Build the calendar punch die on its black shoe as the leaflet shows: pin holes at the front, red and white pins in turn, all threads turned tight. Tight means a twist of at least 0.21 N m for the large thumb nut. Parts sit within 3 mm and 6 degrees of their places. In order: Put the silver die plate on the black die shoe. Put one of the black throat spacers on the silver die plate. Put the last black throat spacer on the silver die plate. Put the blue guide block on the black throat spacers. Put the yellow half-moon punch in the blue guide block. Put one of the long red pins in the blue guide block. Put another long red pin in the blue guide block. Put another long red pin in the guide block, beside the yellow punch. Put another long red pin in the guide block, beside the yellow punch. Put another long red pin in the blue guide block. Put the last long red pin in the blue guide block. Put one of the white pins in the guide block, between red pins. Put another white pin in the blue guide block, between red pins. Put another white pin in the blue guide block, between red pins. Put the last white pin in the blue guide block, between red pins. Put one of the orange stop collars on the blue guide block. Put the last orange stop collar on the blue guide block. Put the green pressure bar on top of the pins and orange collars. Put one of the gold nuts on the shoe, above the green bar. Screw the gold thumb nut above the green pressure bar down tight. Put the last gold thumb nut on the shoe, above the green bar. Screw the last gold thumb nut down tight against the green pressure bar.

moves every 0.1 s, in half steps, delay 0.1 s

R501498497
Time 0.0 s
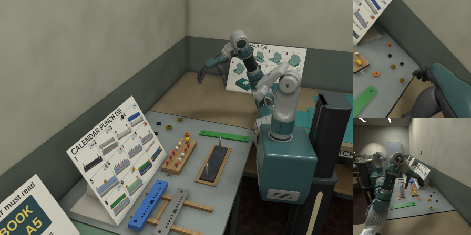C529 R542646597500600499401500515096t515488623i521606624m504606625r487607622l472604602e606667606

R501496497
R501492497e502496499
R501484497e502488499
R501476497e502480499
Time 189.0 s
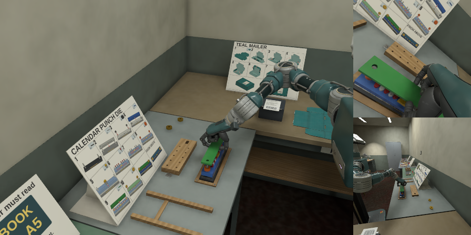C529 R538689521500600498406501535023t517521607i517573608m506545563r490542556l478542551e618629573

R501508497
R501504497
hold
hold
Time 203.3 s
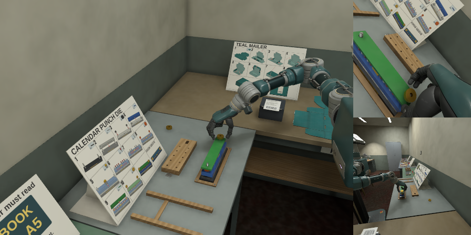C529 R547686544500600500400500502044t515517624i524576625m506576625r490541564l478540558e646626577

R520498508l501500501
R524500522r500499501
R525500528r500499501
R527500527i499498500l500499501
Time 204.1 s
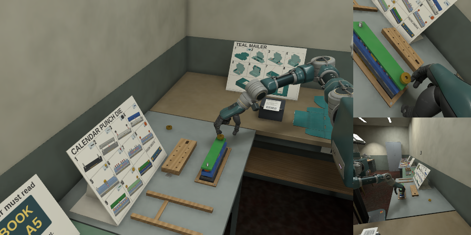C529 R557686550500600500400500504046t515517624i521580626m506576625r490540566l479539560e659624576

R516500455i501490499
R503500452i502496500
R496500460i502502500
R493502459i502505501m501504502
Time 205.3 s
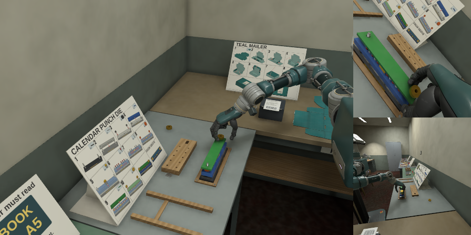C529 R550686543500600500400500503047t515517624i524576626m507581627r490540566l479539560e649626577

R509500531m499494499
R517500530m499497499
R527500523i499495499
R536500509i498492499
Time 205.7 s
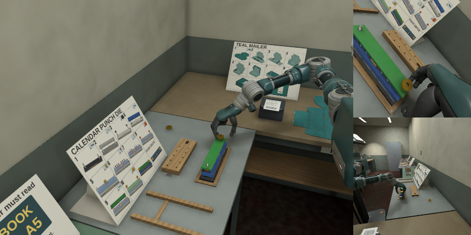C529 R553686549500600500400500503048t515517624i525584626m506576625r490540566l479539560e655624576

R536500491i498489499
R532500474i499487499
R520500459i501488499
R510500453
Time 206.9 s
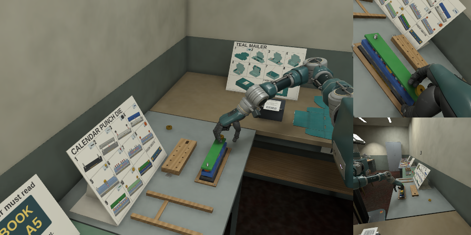C529 R552687539500600500400500503046t515517624i524576625m508580626r490540566l479539560e648626577

R493498530m499500500
R500498531m499497500
R506498530m499495499
R511500532
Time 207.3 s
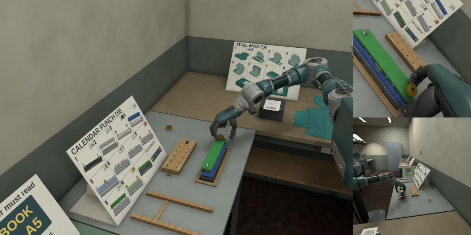C529 R551687545500600500400500502047t515517624i525579626m507579626r490540566l479539560e651625577

R521500525
R531500518i498494500
R536500500i498491499
R536500483i499488499
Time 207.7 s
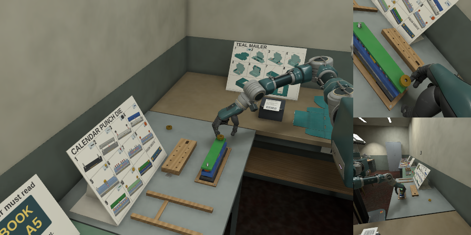C529 R555686550500600500400500503048t515517624i523583626m506577625r490540566l479539560e657624576

R527500465i500488499
R516500455i502490499
R504500454
R498502459i501503500
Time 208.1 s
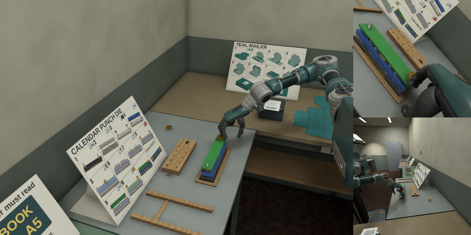C529 R559686544500600501400500504040t515517624i523570624m505574624r490540566l479539560e658623576

R492504457i501505501
R483504461i501505501m502507502
R473504473m502509503
R466504490m501510503
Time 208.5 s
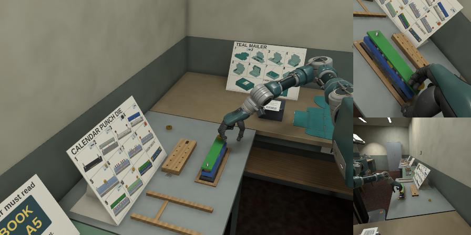C529 R556686537500600500400500503041t515517624i524575625m507572624r490540566l479539560e652625577

R469504509i500501500m501509502
R477502520m500505500
R489498528
R498498532m499499500
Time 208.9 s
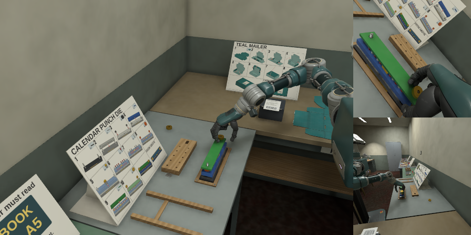C529 R550687541500600500400500503046t515517624i524576625m507581626r490540566l479539560e649626577

R505498533m499496499
R509500531m499495499
R516500528i499497500
R527500523i498494500
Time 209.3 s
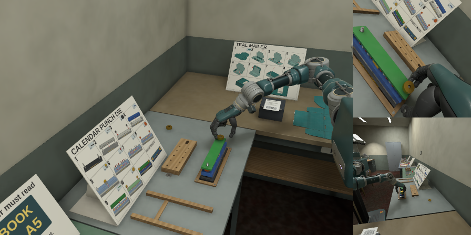C529 R551687548500600500400500502048t515517624i525582626m506577625r490540566l479539560e653625576

R533500508i498492499
R536500491i499489499
R532500474i500488499
R520500459
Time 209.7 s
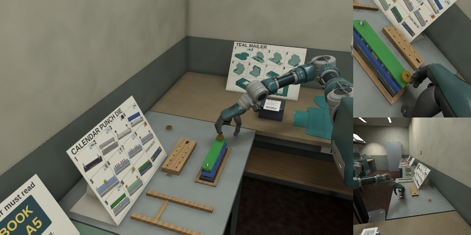C529 R558687549500600500400500504044t515517624i521576625m506577625r490540566l479539560e659623576

R509500451i501495499
R500500455i502501500
R494500456i501504501
R486502458i501505501
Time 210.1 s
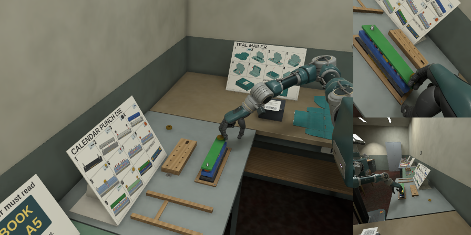C529 R559686541500600500400500504039t515517624i523572625m505570623r490540566l479539560e657624576

R477504467m502508503
R469504482i500502500m502510503
R469504500m501510503
R472502516m500509501
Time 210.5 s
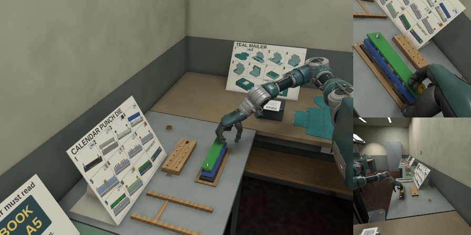C529 R553687537500600500400500503045t515517624i524576625m507578626r490540566l479539560e649626577

R483500524
R493498530m499501500
R500498522m499497499
Rm499495499
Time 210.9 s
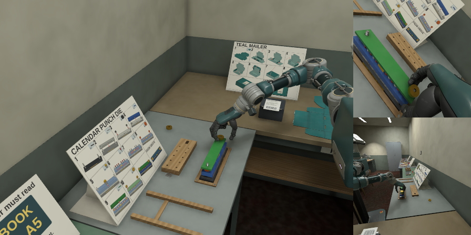C529 R551687543500600500400500503047t515517624i524577625m507582626r490540566l479539560e650626577

Rm500494499
Rm500494499
Rm500494499
R504498509
R508498521i500498500m500494499
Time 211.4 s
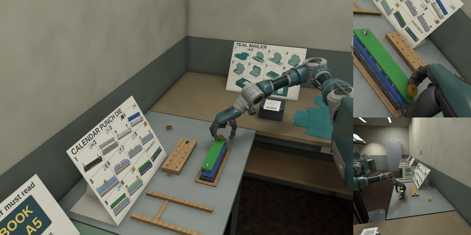C529 R550687544500600500400500503046t515517624i524578625m506578625r490540566l479539560e650626577

R516500528
R522500527
R530500516i498492499m500501500
R537500502i498489499m500503500
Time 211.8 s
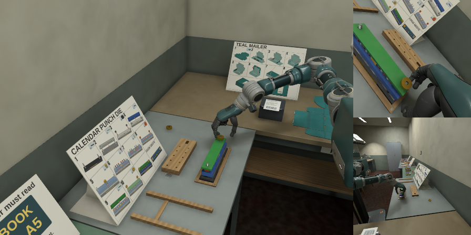C529 R554687550500600500400500503047t515517624i524584626m506574625r490540566l479539560e655624576

R536500483i499487499m500503501
R526500467i500489499
R515500457
R504500458i502499500
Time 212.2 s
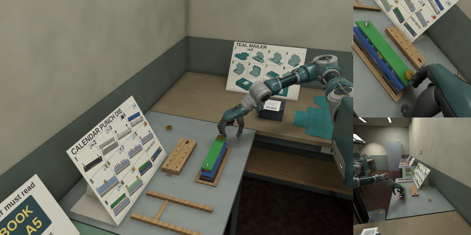C529 R559687546500600500400500503041t515517624i522571624m506576626r490540566l479539560e659623576

R497500462i501504501
R495502458i501505501
R485502460i500505501m502507501
R474504470
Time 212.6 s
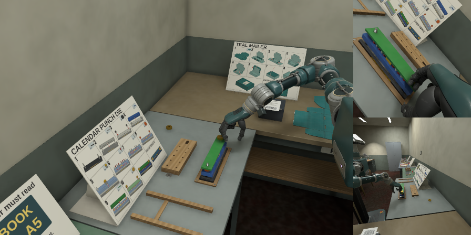C529 R558687539500600500400500503041t515517624i524575626m506571624r490540566l479539560e655624576

R468504489i500501500m501509502
R468502507m501508502
R477500518m500502501
R486498527m499501500
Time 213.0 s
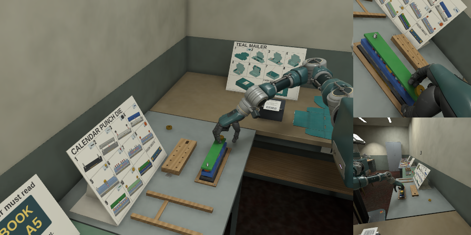C529 R552687539500600500400500502045t515517624i524576626m508580626r490540566l479539560e648626577

R495498531
R501500535m499498499
R508500534m499495499
R513500531
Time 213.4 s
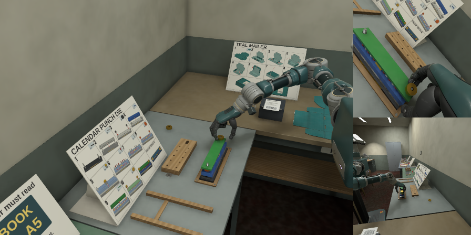C529 R551687546500600500400500502047t515517624i525580626m507579625r490540566l479539560e651625577

R523500524
R532500516i498492499
R533500508i498490499
R527500505i499486499
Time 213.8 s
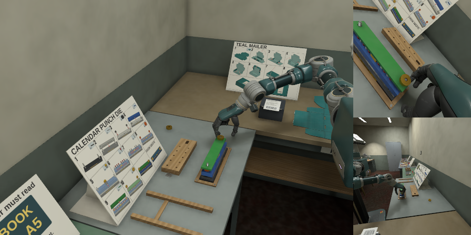C529 R555687551500600500400500503048t515517624i523584626m506577625r490540566l479539560e657623576

R505500502i500486499
R474498502i500496500
R456500492i501503500
R457500481i501505501
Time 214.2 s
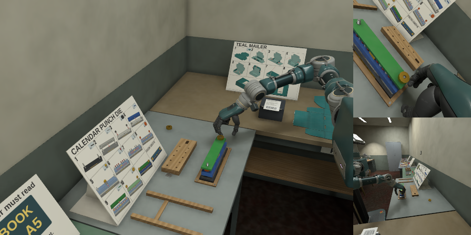C529 R552687551500600500400500503042t515517624i523572625m506577625r490540566l479539560e654624576

R470498466
R483498457i500502500
R494498465
hold
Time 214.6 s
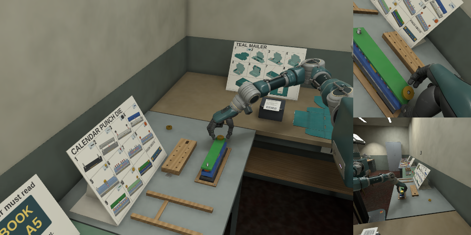C529 R547687544500600500400500503044t515517624i524576625m506577625r490540566l479539560e647627577

hold
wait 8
R503500496
hold
Rt500502500i500498500m500498500
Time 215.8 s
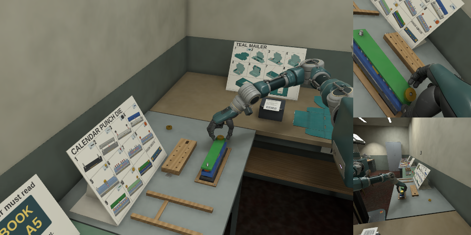C529 R547688544500600500400500503044t515517624i524576625m506577625r490540566l479539560e647627577

R501498497t500505500i500496500m500495500
Ri500496500m500495500
Rt500504500i500496500m500495500
Rt500504500i500496500m500495500
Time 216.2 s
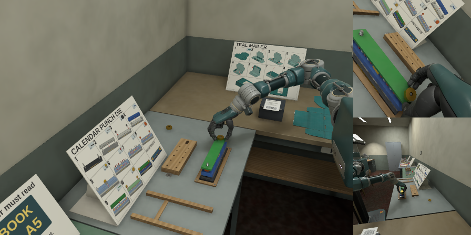C529 R547688544500600500400500503034t515522624i524572625m506571625r490540566l479539560e647627577

Rt500504500i500496500m500495500
Rt500504500i500496500m500495500
Rt499504500i500496500m500495500
Rt499504500i500496500m500500499
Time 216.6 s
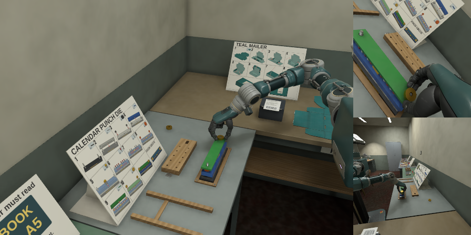C529 R547687544500600500400500503025t515526624i524567625m506567626r490540566l479539560e647627577

Rt500504500i500496500m500501499
Rt500499500i500496500
Rt500505498i500498499m500496499l500500499
Rt501518494i499493497m499490497r500500498l501501498
Rt502524492i498490496m499488496r500500497l501500497
